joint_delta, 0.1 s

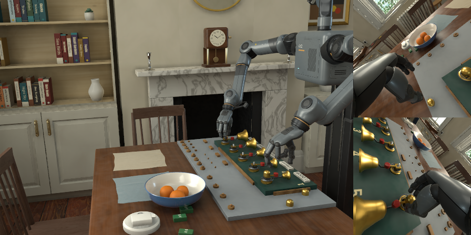R joints 61 70 -113 103 -11 -6 87, 478 -182 89, 0 -1 -100, 67 74 -1, 31, tips 17 23 123, 26 70 125, 6 71 124, -13 40 66. L joints 13 103 -60 110 23 -12 79, 473 476 182, 0 0 -100, -100 -3 0, 63, tips 17 -7 124, 27 -86 125, 6 -87 125, -13 -40 67. Torso joints 763. Base. Camera 1011 1602 654, -14 -96 -24, -99 15 -3

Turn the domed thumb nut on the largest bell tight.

R542460478387452743380501t500500500i500500500m500500500r500500501 L501499499499502500498501t500500500i500500500m500499500r500500499 B500500500
